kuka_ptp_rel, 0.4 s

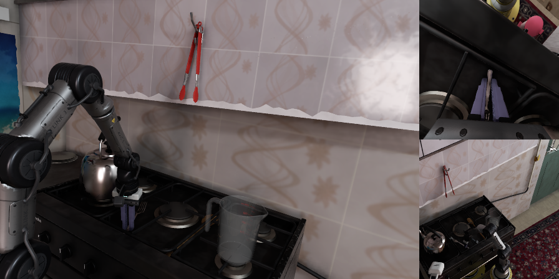R joints -14 4 35 104 5 27 -15, 374 99 14, 15 7 -99, -42 91 0, 10. Camera -205 -470 507, 86 46 -22, 49 -86 11

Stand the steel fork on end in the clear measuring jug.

PTP_REL {A1 -0.75, A2 -0.22, A3 -0.56, A4 0.17, A5 -3.93, A6 0.68, A7 12.47}
GRIP(0.0)
